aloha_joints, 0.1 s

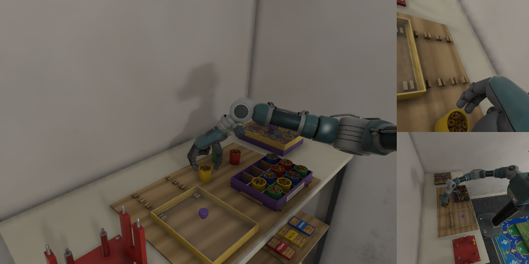R joints 60 34 -54 74 70 -63 -17, 676 -123 912, 0 0 -100, 71 70 0, 49, tips 15 15 125, 24 78 125, 6 78 125, -10 40 66, -22 39 59. Torso joints 709. Base. Camera 138 457 1412, 64 -64 -43, -70 -71 2
[1.040, 0.592, -0.946, 1.294, 1.226, -1.091, -0.291, 0.51, 0.015, 0.015, 0.125, 0.024, 0.078, 0.125, 0.006, 0.078, 0.125, -0.010, 0.040, 0.066, -0.022, 0.039, 0.059, 0.709, 0.000, 0.000, 0.000]

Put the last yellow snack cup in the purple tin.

[1.033, 0.590, -0.947, 1.291, 1.222, -1.083, -0.293, 0.42, 0.015, 0.020, 0.125, 0.024, 0.073, 0.125, 0.006, 0.073, 0.125, -0.010, 0.040, 0.066, -0.021, 0.039, 0.059, 0.709, 0.000, 0.000, 0.000]
